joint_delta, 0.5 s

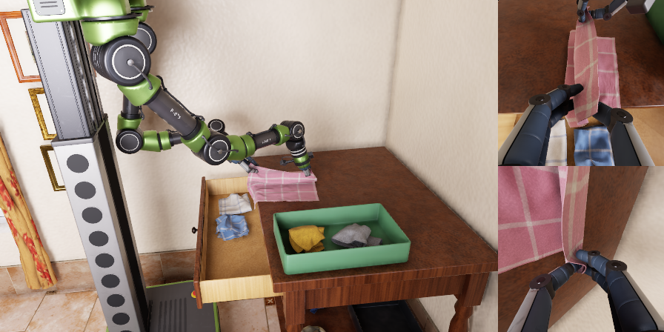R joints -27 31 59 -11 -76 -50, 670 119 849, 36 59 -72, -5 78 62, 0, tips 0 -5 146, 12 2 147, -12 5 148. L joints 7 -21 114 53 -72 47, 466 154 848, 70 -11 -71, -19 -98 -3, 0, tips 0 -2 140, 12 -5 145, -12 -6 145. Torso joints 650. Base. Camera 256 -1214 1542, 12 89 -43, 99 -16 -5

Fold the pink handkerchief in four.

R519473499500528502500t500516492i500487494m500486494 L464502455508539475500t500483489i500520488m500519490 B500500500
